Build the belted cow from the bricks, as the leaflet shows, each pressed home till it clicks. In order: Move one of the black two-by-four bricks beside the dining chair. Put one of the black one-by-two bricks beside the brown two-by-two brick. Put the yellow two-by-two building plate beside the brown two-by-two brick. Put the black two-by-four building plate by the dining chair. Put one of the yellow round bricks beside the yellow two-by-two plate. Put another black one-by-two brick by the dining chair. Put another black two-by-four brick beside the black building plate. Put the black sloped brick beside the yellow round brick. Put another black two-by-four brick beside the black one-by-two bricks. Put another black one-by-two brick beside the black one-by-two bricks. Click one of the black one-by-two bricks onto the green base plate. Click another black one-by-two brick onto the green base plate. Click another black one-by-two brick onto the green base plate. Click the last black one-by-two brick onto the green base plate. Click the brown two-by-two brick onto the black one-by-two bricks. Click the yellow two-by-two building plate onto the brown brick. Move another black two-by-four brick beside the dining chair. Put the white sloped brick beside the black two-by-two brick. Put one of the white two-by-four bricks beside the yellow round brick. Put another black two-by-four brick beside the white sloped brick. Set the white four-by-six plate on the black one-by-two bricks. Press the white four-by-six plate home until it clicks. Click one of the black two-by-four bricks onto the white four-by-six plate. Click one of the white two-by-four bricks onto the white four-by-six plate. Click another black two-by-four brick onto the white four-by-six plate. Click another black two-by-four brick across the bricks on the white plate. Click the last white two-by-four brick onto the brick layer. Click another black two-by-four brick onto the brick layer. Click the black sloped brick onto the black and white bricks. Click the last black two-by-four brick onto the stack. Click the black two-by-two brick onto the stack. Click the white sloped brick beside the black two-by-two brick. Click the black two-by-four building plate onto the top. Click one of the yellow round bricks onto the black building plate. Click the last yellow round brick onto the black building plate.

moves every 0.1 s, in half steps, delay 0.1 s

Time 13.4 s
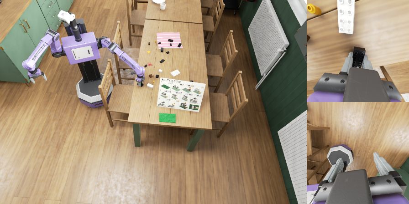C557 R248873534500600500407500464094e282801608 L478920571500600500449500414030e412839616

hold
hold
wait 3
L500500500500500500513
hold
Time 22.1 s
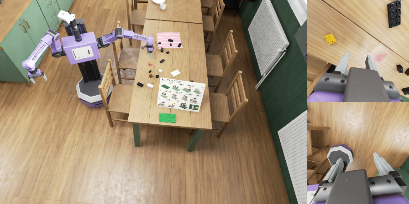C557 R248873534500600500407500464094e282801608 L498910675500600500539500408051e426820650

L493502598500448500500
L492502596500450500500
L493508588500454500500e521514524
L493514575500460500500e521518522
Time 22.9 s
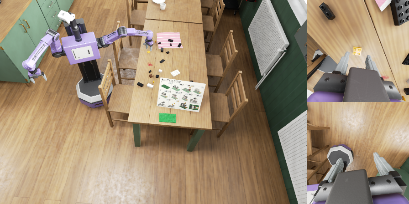C557 R248873534500600500407500464094e282801608 L496912697500600499573499431051e431823658

L498500501
hold
L500504500
L500524500
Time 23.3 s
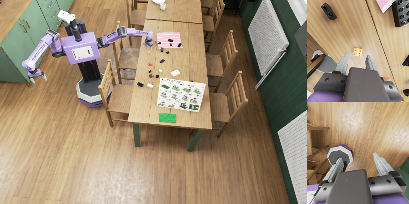C557 R248873534500600500407500464094e282801608 L496912698501600500574500432051e431823657

L499546498501498502495
L499560498
L499558498
L499540498
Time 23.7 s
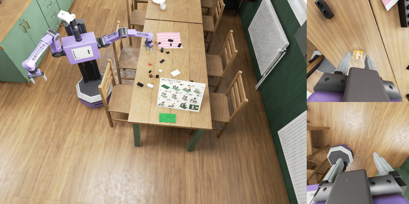C557 R248873534500600500407500464094e282801608 L496920697500600500574500433046e433826658

hold
hold
L500502500
hold
L501500502500500500460
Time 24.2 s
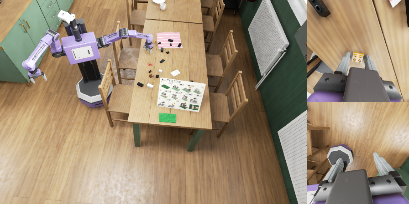C557 R248873534500600500407500464094e282801608 L496922697500600501574500433046e434827658

L500500500500500500460
L500500500500500500469
hold
L499484496
L499458488500502500500
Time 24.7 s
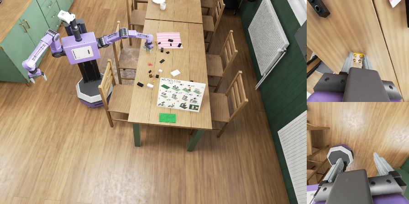C557 R248873534500600500407500464094e282801608 L496922697500600501574500433031e434827658

L500444460500508500500
L500446420500516500500
L500462383498522501500
L502478359498526501500e462486436
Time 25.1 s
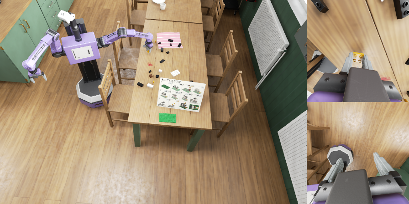C557 R248873534500600500407500464094e282801608 L496915691500600501571500430031e431824655

L501488350498528501500
L501492347500528500500
L500494346500528500500
L501494344500528500500
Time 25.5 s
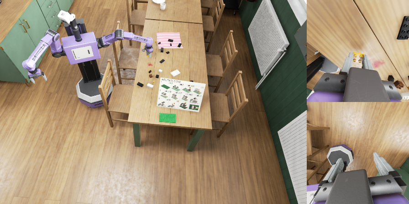C557 R248873534500600500407500464094e282801608 L496913668500600501560501420031e425822645

L501494344498528501500e473510447
L501494344498528501500e477514450
L501494344497528500500e480518450
L500496346497528500500
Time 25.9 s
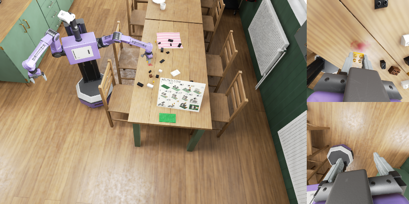C557 R248873534500600500407500464094e282801608 L497912641500600501545501411031e420824635

L500496346499528498500
L500494346500528500500
L501494344500528500500
L501494344498528501500
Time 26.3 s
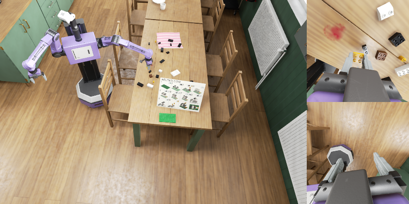C557 R248873534500600500407500464094e282801608 L497911616500600501531501405031e418828629

L501498354498526501500
L500506373497524500500e515556469
L500516403497518500500e514552475
L500528433499512498500
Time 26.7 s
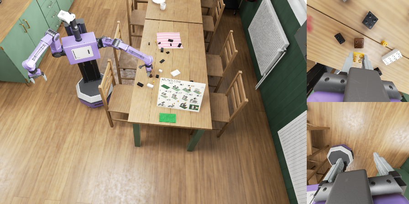C557 R248873534500600500407500464094e282801608 L497911596500600500519500402031e420836624

L500536460500508500500
L500542480
L501546492
L500548497
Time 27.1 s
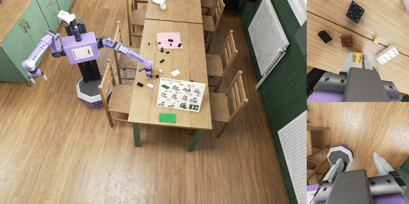C557 R248873534500600500407500464094e282801608 L497917591500600501515501401031e422842622

L500540500
hold
hold
hold
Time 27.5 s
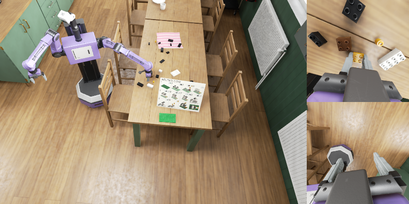C557 R248873534500600500407500464094e282801608 L497922590500600500515500401031e422844622

hold
hold
L500500500500500500513
hold
hold
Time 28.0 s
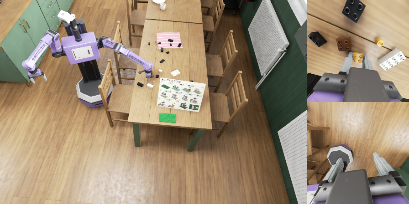C557 R248873534500600500407500464094e282801608 L497922590500600500515500401044e422844622

hold
L500494500
L500472500
L502446503499502498540
L516428528499510496500
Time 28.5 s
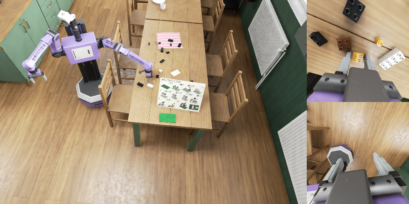C557 R248873533500600500407500464094e282801608 L497919590500600500515500401055e422842622

L533428558500520493500
L552446591500532487500
L565470611501538484500
L572488624500542483500e518474541
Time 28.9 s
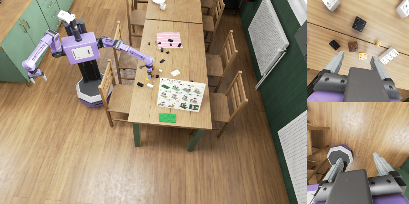C557 R247873534500600500407500464094e282801608 L502910599504600500504499400084e422837626

L574496627500544483500
L574498627498546481500
L574498627498546481500
L573498625497546482500
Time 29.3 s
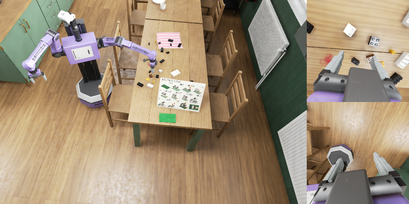C557 R248873533500600500407500464094e282802608 L513910618513599497480499402084e426833633

L574498627497546482500
L573498625494546482500
L573498625492544483500
L572498624492544483500
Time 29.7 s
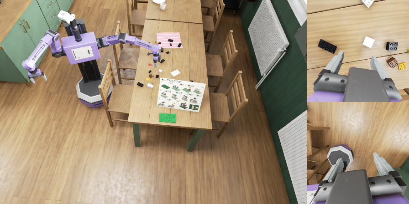C557 R248873534500600500407500464094e282802608 L525909638521597490457500410084e432832645

L568500619491544484500
L559508603492538486500
L547514580493530488500
L530514550
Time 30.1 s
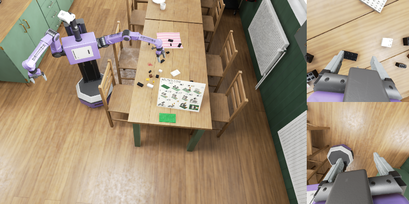C557 R248873534500600500407500464094e282802608 L535909655524595480438499422084e440836662

hold
hold
hold
L500498500500500500500
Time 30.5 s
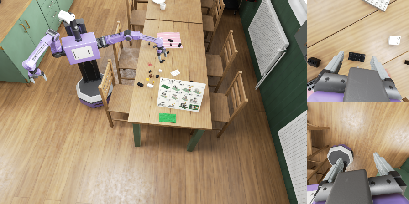C557 R248873534500600500407500464094e282802608 L538911660526594477434500425084e442840668

hold
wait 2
L497524500e504508492
L497546500500500500495e507516490
L497562500
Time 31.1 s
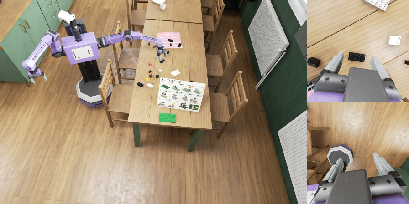C557 R247873534500600500407500464094e282802608 L538913660526594477434500425079e443841667

L500560500
L500542500
hold
hold
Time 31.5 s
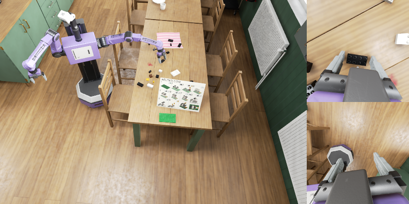C557 R248873534500600500407500464094e282801608 L538921660526594477434500425079e444844667

hold
hold
L500500500500498500460
L500500500500498500460
L500498500500500500460
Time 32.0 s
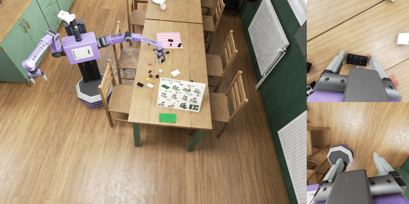C557 R248873534500600500407500464094e282801608 L538921660526594477434500425063e444844667

L500498500500500500490
L500482500500500500490
L500454500500500500490
L490430483500498500500
